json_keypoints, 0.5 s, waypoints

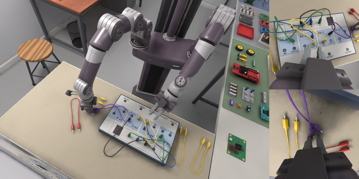R 504 -365 12, 0 0 -100, 98 20 0, 19. L 501 -21 114, 47 -35 -81, -59 -81 0, 24. Base. Camera 844 -139 806, -56 -1 -83, -20 97 12
{"right": {"points": [504.5, -364.9, 132.0, 485.1, -368.7, 12.0, 523.5, -361.0, 12.0]}, "left": {"points": [443.9, 21.5, 211.2, 487.7, -38.3, 114.2, 513.7, -2.8, 114.1]}, "base": [0.0, 0.0, 0.000]}

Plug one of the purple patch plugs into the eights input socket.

{"right": {"points": [505.7, -364.5, 128.8, 491.4, -367.1, 9.0, 517.2, -361.9, 8.7]}, "left": {"points": [440.1, 24.4, 221.8, 472.7, -50.9, 124.8, 522.0, 16.2, 125.1]}, "base": [0.1, -0.1, 0.000]}
